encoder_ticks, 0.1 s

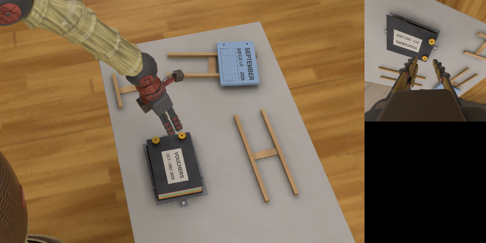R joints -10 23 36 90 -1 17 170, 638 106 160, 23 4 -97, -34 94 -5, 46. Torso joints 392. Base. Camera 481 -736 1455, 13 54 -83, 97 -24 -1
1936,2310,2458,3076,2042,2240,3983,46,392,0,0,2048

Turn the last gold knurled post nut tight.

done
